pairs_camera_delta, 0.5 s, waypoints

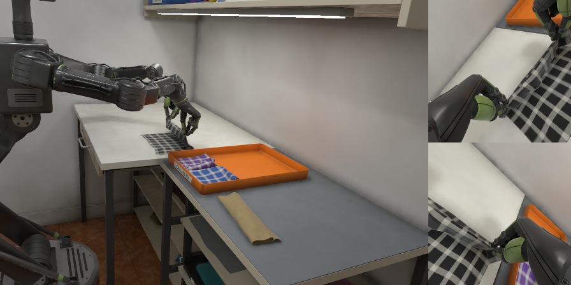R -115 -45 1546, -18 95 24, 87 4 49, 0, tips 15 39 125, 25 48 125, 3 47 125, -10 43 56, -22 42 51. L -210 -119 1733, -20 95 25, -98 -17 -13, 0, tips 15 -42 124, 26 -49 125, 4 -50 126, -11 -43 56, -22 -42 51. Base. Camera 1318, 7 -95 -30

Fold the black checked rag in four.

R: position x=-34 y=+29 z=-9 rotation rx=-4.0 ry=-2.6 rz=+7.2 thumb thumb_x=+2 thumb_y=+25 thumb_z=-9 index index_x=-4 index_y=-9 index_z=-4 middle middle_x=+2 middle_y=-10 middle_z=-6 ring ring_x=+0 ring_y=+0 ring_z=+0 little little_x=+0 little_y=+0 little_z=+0 | L: position x=-39 y=+29 z=-6 rotation rx=-3.4 ry=-2.9 rz=+7.3 grip=+1 thumb thumb_x=+2 thumb_y=-20 thumb_z=-8 index index_x=-6 index_y=+10 index_z=-4 middle middle_x=+1 middle_y=+10 middle_z=-6 ring ring_x=+0 ring_y=+0 ring_z=+0 little little_x=+0 little_y=+0 little_z=+0 | base forward=+0 left=+0 turn_left=+0.0
